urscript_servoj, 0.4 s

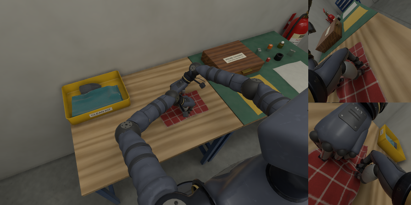R joints 65 20 -77 43 111 -66 -84, 622 -113 16, 0 3 -100, -4 100 3, 0, tips 15 29 124, 22 45 124, 5 44 124, -10 43 56, -22 42 51. L joints 69 7 -97 68 96 -39 -36, 511 -124 16, 1 -3 -100, -4 100 -3, 0, tips 14 -31 125, 23 -46 124, 7 -46 125, -10 -43 56, -22 -42 51. Torso joints 739. Base. Camera 79 267 875, 54 -23 -81, -41 -91 -1
servoj([1.1342, 0.3493, -1.3435, 0.7431, 1.9384, -1.1547, -1.4597]) # right
rq_move(254) # right
set_thumb([0.015, 0.029, 0.124]) # right
set_index([0.022, 0.045, 0.124]) # right
set_middle([0.005, 0.044, 0.124]) # right
set_ring([-0.010, 0.043, 0.056]) # right
set_little([-0.022, 0.042, 0.051]) # right
servoj([1.2023, 0.1230, -1.6917, 1.1843, 1.6781, -0.6866, -0.6358]) # left
rq_move(254) # left
set_thumb([0.014, -0.031, 0.125]) # left
set_index([0.023, -0.046, 0.124]) # left
set_middle([0.007, -0.046, 0.125]) # left
set_ring([-0.010, -0.043, 0.056]) # left
set_little([-0.022, -0.042, 0.051]) # left
set_torso([0.739])
set_base([0.000, 0.000, 0.0000])

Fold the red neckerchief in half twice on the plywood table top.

servoj([1.1384, 0.3578, -1.3347, 0.7458, 1.9412, -1.1695, -1.4599]) # right
rq_move(200) # right
set_thumb([0.015, 0.027, 0.125]) # right
set_index([0.024, 0.065, 0.126]) # right
set_middle([0.006, 0.064, 0.125]) # right
set_ring([-0.010, 0.040, 0.064]) # right
set_little([-0.021, 0.039, 0.058]) # right
servoj([1.1857, 0.1178, -1.6883, 1.1641, 1.6878, -0.6853, -0.6610]) # left
rq_move(255) # left
set_thumb([0.017, -0.049, 0.119]) # left
set_index([0.022, -0.041, 0.123]) # left
set_middle([0.005, -0.040, 0.122]) # left
set_little([-0.021, -0.041, 0.052]) # left
set_base([0.000, 0.000, -0.0001])
